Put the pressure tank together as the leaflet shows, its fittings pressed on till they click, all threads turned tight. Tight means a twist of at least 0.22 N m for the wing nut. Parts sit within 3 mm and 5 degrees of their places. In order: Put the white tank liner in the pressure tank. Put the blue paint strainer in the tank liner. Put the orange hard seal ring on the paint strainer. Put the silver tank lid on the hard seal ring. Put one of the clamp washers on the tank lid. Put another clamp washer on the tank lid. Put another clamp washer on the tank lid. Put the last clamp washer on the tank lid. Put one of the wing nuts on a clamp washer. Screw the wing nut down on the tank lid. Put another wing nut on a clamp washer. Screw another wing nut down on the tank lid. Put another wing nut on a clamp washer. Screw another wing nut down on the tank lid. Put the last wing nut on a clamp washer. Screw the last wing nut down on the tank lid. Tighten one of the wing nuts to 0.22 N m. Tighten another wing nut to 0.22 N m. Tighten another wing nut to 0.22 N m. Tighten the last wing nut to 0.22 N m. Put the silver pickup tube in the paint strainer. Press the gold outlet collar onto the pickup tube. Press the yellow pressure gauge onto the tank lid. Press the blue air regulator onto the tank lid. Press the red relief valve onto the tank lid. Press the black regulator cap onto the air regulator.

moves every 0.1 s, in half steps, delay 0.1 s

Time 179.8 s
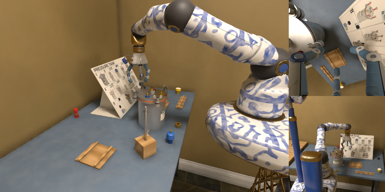C523 R496565463500600500479500598075t500456646i540523647m460523647e529490389

R520500469t500498500
R505500463501498498500t500496500
R490500467t500494501
R477500473
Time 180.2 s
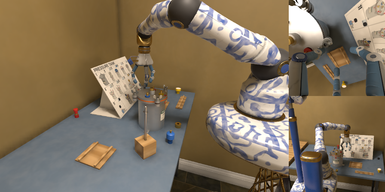C523 R500565457500600500478500598074t500458646i540523647m460523647e530489382

R467500486t500494501
R465500500t500495500
R469502517
R477500527t500500499
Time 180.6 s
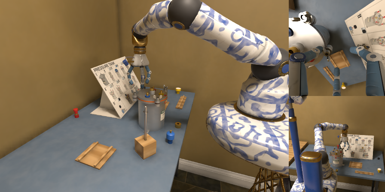C523 R493565455500600500477500597079t500450647i540523647m460523647e529491384

R492500534t500503500
R506500536t500505500e495510526
R522500529t500506500
R535500520t500507500
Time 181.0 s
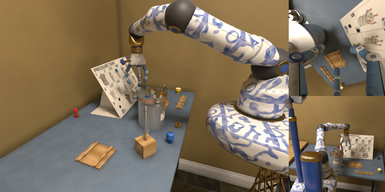C523 R492565461500600500478500597080t500449647i540523647m460523647e528493389

R545502507t500506500
R543500491
R527500473t500499500
R513500464t500497500
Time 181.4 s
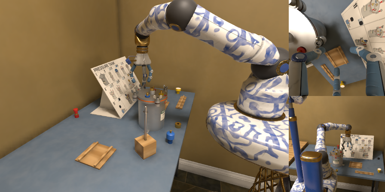C523 R499565461500600500478500598074t500458647i540523647m460523647e529489386

R497500466t500495500
R481500470t500494500e497506477
R469502480t500494500e494514489
R464502493t500495500e492516503
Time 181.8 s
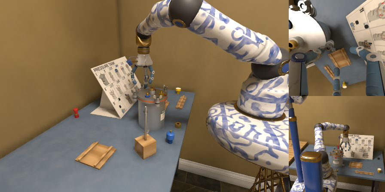C523 R498565455500600500477500597076t500455646i540523647m460523647e529490381

R467500510
R473500523
R486500533t500502500
R501500538t500504500
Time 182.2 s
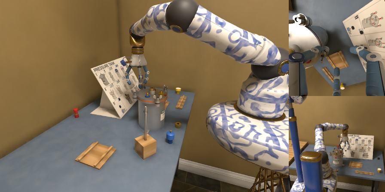C523 R492566456501600500477500597080t500449646i540523647m460523647e528492385

R517500531t500505500
R529500524t500506500
R541500511t500506500
R548500499
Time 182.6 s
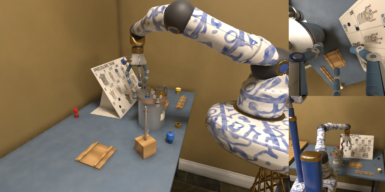C523 R494566462500600500479500598077t500454646i540523647m460523647e528491390

R534500478e505488469
R520500469t500498501
R510494478t500496501
R505484493t500495501
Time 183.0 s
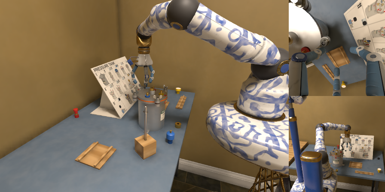C523 R500565459500600500478500598074t500458647i540523647m460523647e530489384

R501468503t500495500
R498456504t500496500
R501468503
Rt500500499
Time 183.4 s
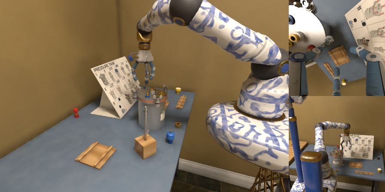C523 R501558459500600500478500597077t500453647i540523647m460523647e531486384

Rt500501500
Rt500501500
R500496500t500503500i497499500m503499499
R500478500500492500500t500508494i493496493m507496492
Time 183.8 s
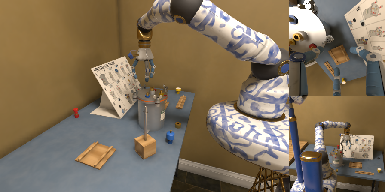C523 R501558459500600500478500597077t500453647i540523647m460523647e531486385

R499462497500480500500t500511490i490494488m511494488e509486500
R499468493499456502500t500512487i489494487m510494487e512482499
R496486489499432502500t500511492i493496494m506496495e512480497
R497500488500414500500t500504500i499499501m501499501e514478497
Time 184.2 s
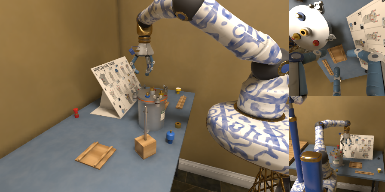C523 R500552458500600500455500590050t500466635i528517635m472516634e534482384

R496506483500404500500t500495505i500500499m501500499e516476498
R496508483499402502500t500496500i498499497m502499497e518476499
R496508483499400502500t500501496i498499497m502499497e517476501
R496508485499400502500t500506495i498499499m502499499e519478502
